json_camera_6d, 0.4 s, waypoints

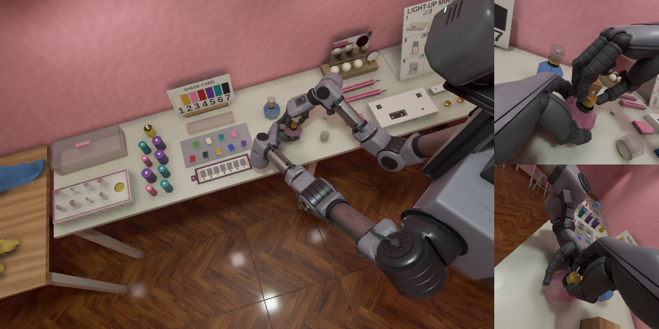R 188 -162 1241, -1 45 89, -99 15 -9, 22, tips 14 28 124, 22 65 125, 5 65 125, -11 40 64, -27 38 58. L 190 -142 1287, 87 -9 48, 33 84 -44, 61, tips 15 -8 124, 24 -85 126, 5 -84 125, -12 -43 55, -28 -40 51. Base. Camera 1148, -9 -43 -90
{"right": {"position": [0.188, -0.162, 1.241], "rotation": [0.171, 0.882, -0.439, -0.985, 0.146, -0.089], "gripper": 0.022, "thumb": [0.014, 0.028, 0.124], "index": [0.022, 0.065, 0.125], "middle": [0.005, 0.065, 0.125], "ring": [-0.011, 0.040, 0.064], "little": [-0.027, 0.038, 0.058]}, "left": {"position": [0.190, -0.142, 1.287], "rotation": [0.364, -0.539, -0.759, 0.326, 0.838, -0.439], "gripper": 0.061, "thumb": [0.015, -0.008, 0.124], "index": [0.024, -0.085, 0.126], "middle": [0.005, -0.084, 0.125], "ring": [-0.012, -0.043, 0.055], "little": [-0.028, -0.040, 0.051]}, "base": [0.000, 0.000, 0.000]}

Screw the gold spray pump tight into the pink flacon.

{"right": {"position": [0.188, -0.164, 1.242], "rotation": [0.779, 0.533, -0.330, -0.627, 0.678, -0.383], "gripper": 0.020, "thumb": [0.015, 0.030, 0.124], "index": [0.022, 0.063, 0.125], "middle": [0.005, 0.062, 0.125], "ring": [-0.011, 0.040, 0.066], "little": [-0.027, 0.038, 0.060]}, "left": {"position": [0.190, -0.144, 1.288], "rotation": [0.364, -0.540, -0.759, 0.326, 0.837, -0.439], "gripper": 0.046, "thumb": [0.017, -0.031, 0.121], "index": [0.024, -0.075, 0.125], "middle": [0.004, -0.072, 0.122], "ring": [-0.012, -0.043, 0.055], "little": [-0.028, -0.040, 0.051]}, "base": [0.000, 0.000, 0.000]}
